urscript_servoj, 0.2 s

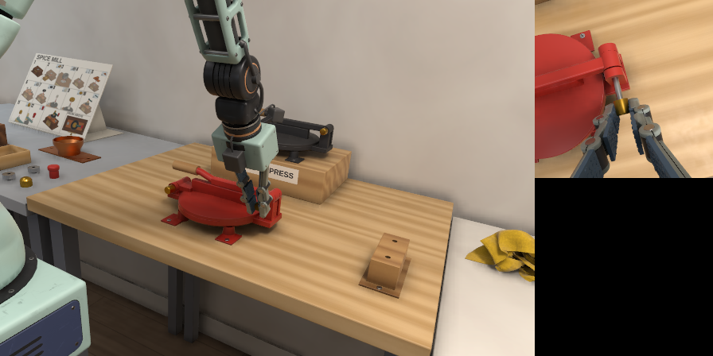R joints 20 25 12 126 -12 5 2, 525 -61 85, 42 0 -91, 1 -100 0, 16. Torso joints 400. Base. Camera -116 -390 406, 84 41 -34, 46 -88 9
servoj([0.3486, 0.4381, 0.2148, 2.1993, -0.2144, 0.0862, 0.0281])
rq_move(226)
set_torso([0.400])
set_base([0.000, 0.000, 0.0000])

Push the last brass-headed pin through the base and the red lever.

servoj([0.3274, 0.4664, 0.2043, 2.1452, -0.2124, 0.1082, 0.0336])
rq_move(254)
